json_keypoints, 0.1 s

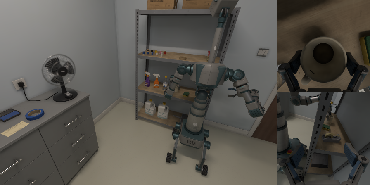R 279 -287 201, 16 96 -23, 94 -8 34, 96. L 455 291 55, 42 -21 -88, -46 -89 -1, 96. Base. Camera -1296 173 893, 82 32 -48, 37 -93 1
{"right": {"points": [260.0, -401.9, 228.6, 225.1, -282.2, 181.4, 333.9, -291.2, 220.5]}, "left": {"points": [404.5, 316.7, 161.3, 428.1, 239.8, 55.1, 481.7, 342.6, 55.8]}, "base": [0.0, 0.0, 0.000]}

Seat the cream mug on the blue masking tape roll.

{"right": {"points": [259.9, -401.7, 228.6, 225.0, -282.1, 181.3, 333.8, -291.1, 220.6]}, "left": {"points": [405.9, 315.9, 158.2, 429.9, 238.9, 52.0, 483.3, 341.8, 52.8]}}
